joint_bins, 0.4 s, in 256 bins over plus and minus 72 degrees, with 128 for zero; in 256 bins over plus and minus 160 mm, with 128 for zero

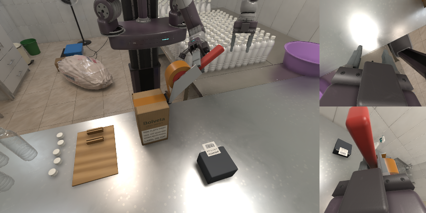R joints -60 41 30 79 91 -73 -87, 476 111 364, 90 -35 -26, -1 -60 80, 27. L joints 46 -2 44 100 32 33 -111, 351 397 344, 30 -11 -95, -62 -78 -11, 60. Torso joints 928. Base. Camera 952 -189 690, -68 19 -71, 28 96 -1

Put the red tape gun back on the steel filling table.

128 130 128 127 127 128 130 0 128 128 128 128 128 128 128 163 128 128 128 128
